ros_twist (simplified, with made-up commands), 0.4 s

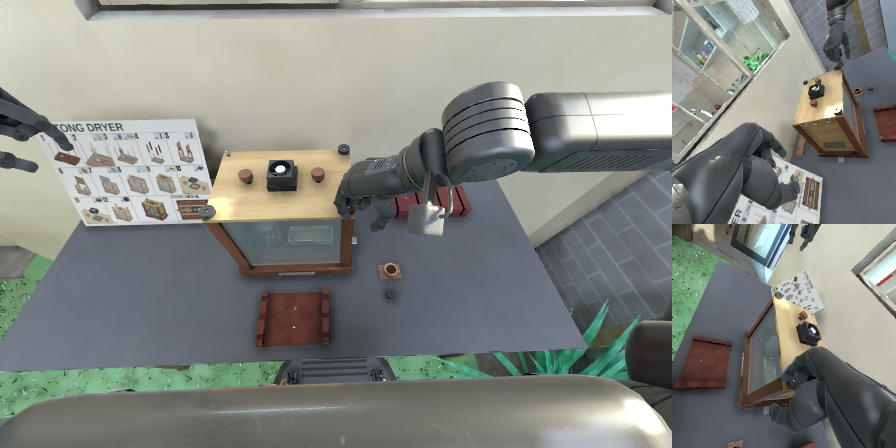R 318 -52 275, 0 0 -100, 50 87 0, 22, tips 15 22 124, 15 73 125, 7 44 74, -10 40 66, -21 39 60. L 386 425 374, 12 -17 -98, -56 81 -20, 24, tips 16 -20 124, 15 -74 126, 7 -43 74, -10 -40 66, -21 -39 60. Base. Head -2 54. Camera 87 -1 617, 55 -2 -84, -3 -100 0

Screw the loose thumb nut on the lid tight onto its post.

right_twist: {linear: {x: 0.014, y: 0.037, z: 0.000}, angular: {x: 0.00, y: 0.00, z: 0.00}}
right_gripper: {position: 0.022}
right_thumb: {thumb_x: 0.000, thumb_y: 0.000, thumb_z: 0.000}
right_index: {index_x: 0.000, index_y: -0.008, index_z: 0.000}
right_middle: {middle_x: 0.000, middle_y: 0.000, middle_z: 0.000}
right_ring: {ring_x: 0.000, ring_y: 0.000, ring_z: 0.000}
right_little: {little_x: 0.000, little_y: 0.000, little_z: 0.000}
left_twist: {linear: {x: 0.001, y: -0.001, z: 0.000}, angular: {x: 0.00, y: 0.00, z: 0.00}}
left_gripper: {position: 0.024}
left_thumb: {thumb_x: 0.000, thumb_y: 0.000, thumb_z: 0.000}
left_index: {index_x: 0.000, index_y: 0.000, index_z: 0.000}
left_middle: {middle_x: 0.000, middle_y: 0.000, middle_z: 0.000}
left_ring: {ring_x: 0.000, ring_y: 0.000, ring_z: 0.000}
left_little: {little_x: 0.000, little_y: 0.000, little_z: 0.000}
cmd_vel: {linear: {x: 0.000, y: 0.000}, angular: {z: 0.000}}
head: {pan: 0.00, tilt: 0.00}
